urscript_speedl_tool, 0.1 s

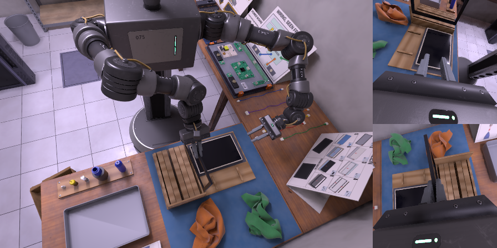R 112 759 264, 23 76 -61, -93 -2 -37, 8. L 387 829 384, -79 53 -31, -36 1 93, 28. Base. Camera 977, 7 88 47, 100 -8 0

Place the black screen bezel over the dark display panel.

speedl(in_tool([0.006, -0.103, -0.006, 0.26, 0.11, -0.63]), a=5) # right
rq_move(255) # right
speedl(in_tool([0.000, 0.000, 0.000, 0.00, 0.00, 0.00]), a=5) # left
rq_move(190) # left
set_base([0.000, 0.000, 0.00])
